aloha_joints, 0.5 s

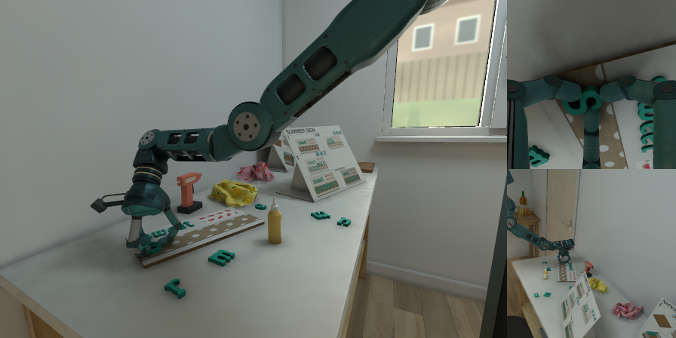R joints -7 45 44 39 -99 77, 576 125 9, 0 0 -100, 39 -92 0, 23, tips 0 -22 136, 17 10 136, -17 10 136. Torso joints 664. Base. Camera 110 451 287, 49 -85 -19, -87 -49 -3
[-0.114, 0.783, 0.765, 0.675, -1.732, 1.336, 0.16, 0.000, -0.022, 0.136, 0.017, 0.010, 0.136, -0.017, 0.010, 0.136, 0.664, 0.000, 0.000, 0.000]

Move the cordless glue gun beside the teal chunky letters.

[-0.103, 0.730, 0.977, 0.692, -1.832, 1.395, 0.40, 0.000, -0.039, 0.147, 0.035, 0.020, 0.148, -0.033, 0.019, 0.146, 0.664, 0.000, 0.000, 0.000]
